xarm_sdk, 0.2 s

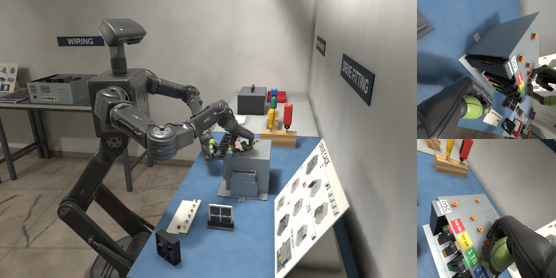R 530 -144 152, 0 0 -100, 94 35 0, 7, tips 17 31 106, 18 63 107, 6 43 74, -10 40 66, -22 39 59. L 407 -63 111, -1 -100 4, -53 4 84, 0, tips 15 -44 124, 21 -54 126, 4 -51 125, -13 -51 121, -28 -53 109. Base. Camera 457 -1319 676, -5 93 -37, 100 4 -3
right.set_servo_cartesian([529.9, -143.9, 151.7, 179.9, -0.1, 110.7])
right.set_gripper_position(63)
right.move_thumb(17.4, 31.0, 106.2)
right.move_index(17.7, 63.1, 107.4)
right.move_middle(6.5, 43.3, 73.8)
right.move_ring(-9.8, 40.4, 65.7)
right.move_little(-21.5, 39.5, 59.2)
left.set_servo_cartesian([407.5, -62.9, 110.9, 87.1, -32.2, 0.7])
left.set_gripper_position(0)
left.move_thumb(15.0, -44.1, 124.1)
left.move_index(20.9, -54.2, 125.7)
left.move_middle(4.4, -50.5, 125.3)
left.move_ring(-12.8, -50.8, 121.5)
left.move_little(-27.7, -52.9, 109.3)
base.move(0.0, 0.0, 0.0)

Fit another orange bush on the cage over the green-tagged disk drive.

right.set_servo_cartesian([530.0, -143.9, 152.2, 179.9, -0.1, 110.7])
right.set_gripper_position(4)
right.move_thumb(17.4, 36.0, 106.2)
right.move_index(17.8, 58.1, 107.4)
right.move_middle(6.5, 43.3, 73.9)
right.move_ring(-9.8, 40.6, 65.7)
right.move_little(-21.3, 39.5, 59.2)
left.set_servo_cartesian([407.6, -62.7, 110.9, 87.1, -32.2, 0.7])
left.move_thumb(14.8, -47.7, 122.7)
left.move_index(20.6, -51.2, 124.7)
left.move_middle(4.5, -49.6, 124.9)
left.move_ring(-12.8, -50.7, 121.5)
left.move_little(-27.7, -53.1, 109.3)
base.move(-0.1, -0.1, 0.0)
